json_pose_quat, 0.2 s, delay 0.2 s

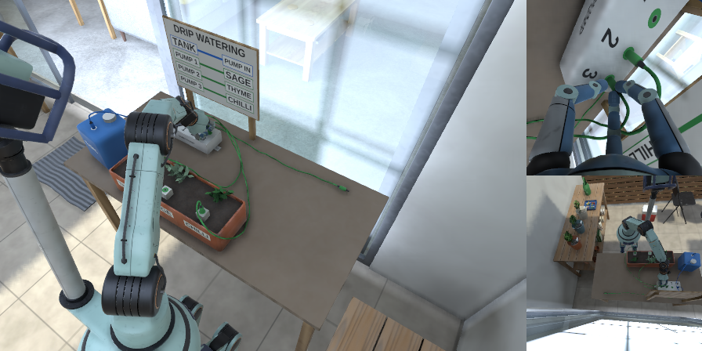R 615 339 873, 56 8 -82, 82 10 57, 10, tips 0 -19 146, 10 5 149, -9 4 148. Base. Camera -137 -432 1855, 53 35 -77, 55 -83 0
{"arm": {"position": [0.615, 0.339, 0.873], "rotation": [0.194, 0.630, 0.717, 0.227], "gripper": 0.010, "thumb": [0.000, -0.019, 0.146], "index": [0.010, 0.005, 0.149], "middle": [-0.009, 0.004, 0.148]}, "base": [0.000, 0.000, 0.000]}

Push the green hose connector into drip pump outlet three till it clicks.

{"arm": {"position": [0.613, 0.338, 0.859], "rotation": [0.191, 0.632, 0.719, 0.219], "gripper": 0.000, "thumb": [0.000, -0.020, 0.146], "index": [0.005, 0.004, 0.145], "middle": [-0.004, 0.003, 0.144]}}
